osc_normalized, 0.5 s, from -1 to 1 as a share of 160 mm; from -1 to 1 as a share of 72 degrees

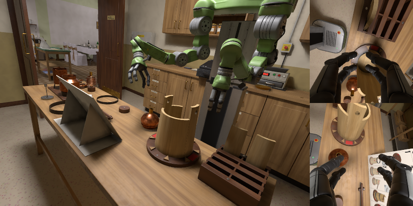R 542 -250 273, 32 53 -78, 93 -1 38, 83, tips 18 -50 147, 18 50 147, -18 50 147, -18 -50 147. L 441 154 242, 6 0 -100, 97 25 6, 20, tips 19 18 146, 18 -18 146, -18 -19 147, -18 18 147. Base. Camera 1134 391 484, -71 -61 -35, -68 72 11

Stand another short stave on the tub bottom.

[0.002, 0.003, -0.001, 0.000, 0.000, 0.000, -0.32, 0.000, 0.000, 0.000, 0.000, 0.000, 0.000, 0.000, 0.000, 0.000, 0.000, 0.000, 0.000, -0.006, 0.678, -0.183, -0.001, 0.002, -0.135, 0.68, 0.000, 0.000, 0.000, 0.000, 0.000, 0.000, 0.000, 0.000, 0.000, 0.000, 0.000, 0.000, 0.000, 0.000, 0.000]
